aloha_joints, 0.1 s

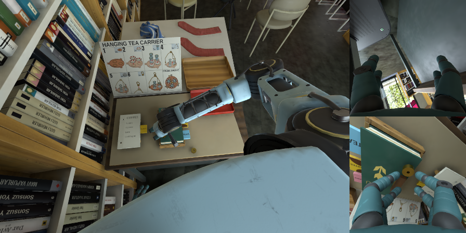R joints 59 41 -103 113 33 -67 -8, 399 -110 891, 34 4 -94, -12 99 0, 29, tips 19 -23 131, 19 23 131, -19 22 131, -19 -22 131. L joints -21 -1 4 52 -103 48 -86, 184 86 649, 24 -71 -66, 88 -12 46, 112, tips 19 66 131, 19 -66 131, -19 -66 131, -19 66 131. Torso joints 847. Base. Head -27 60. Camera 111 -31 1530, 44 -23 -87, -46 -89 0
[-0.368, -0.020, 0.066, 0.908, -1.798, 0.846, -1.498, 1.00, 0.019, 0.066, 0.131, 0.019, -0.066, 0.131, -0.019, -0.066, 0.131, -0.019, 0.066, 0.131, 1.033, 0.713, -1.802, 1.978, 0.570, -1.167, -0.136, 0.26, 0.019, -0.023, 0.131, 0.019, 0.023, 0.131, -0.019, 0.022, 0.131, -0.019, -0.022, 0.131, 0.847, 0.000, 0.000, 0.000, -0.475, 1.051]

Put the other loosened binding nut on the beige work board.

[-0.369, -0.020, 0.066, 0.910, -1.798, 0.847, -1.497, 1.00, 0.019, 0.066, 0.131, 0.019, -0.066, 0.131, -0.019, -0.066, 0.131, -0.019, 0.066, 0.131, 0.924, 0.588, -1.672, 1.894, 0.570, -1.480, 0.440, 0.26, 0.019, -0.023, 0.131, 0.019, 0.023, 0.130, -0.019, 0.023, 0.131, -0.019, -0.022, 0.131, 0.847, 0.000, 0.000, 0.000, -0.474, 1.049]
